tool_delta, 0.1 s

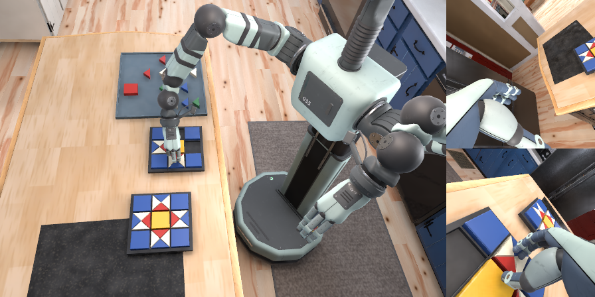R -90 980 638, 1 100 -2, 13 -3 -99, 31, tips 12 18 105, 20 61 106, 5 61 105, -8 35 51. L 245 606 257, 0 100 -1, 82 0 57, 81, tips 13 10 103, 18 -89 104, 3 -89 105, -11 -90 102. Base. Camera 1021, 7 82 56, 100 -8 0

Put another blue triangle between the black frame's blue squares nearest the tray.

R500500500500500500501t500500500i500500500m500500500r500499504 L500500500500500500500 B500500500
